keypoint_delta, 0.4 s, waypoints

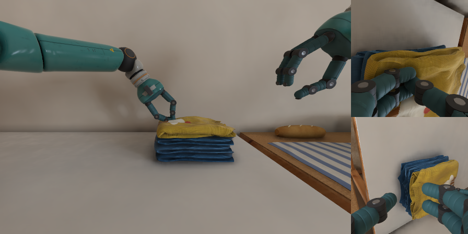R 254 -15 309, -59 80 14, -81 -58 -7, 30, tips 0 -24 145, 12 23 146, -12 23 146. L -14 86 478, 61 79 7, 79 -61 7, 0, tips 0 3 144, 12 -1 145, -12 -1 146. Base. Head 0 10. Camera 976, 0 17 99, 100 0 0

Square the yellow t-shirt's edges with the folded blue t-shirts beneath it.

R500500500503503500496498500t500500500i500500500m500500500 L500503500t500487493i500510495m500511495 E500500
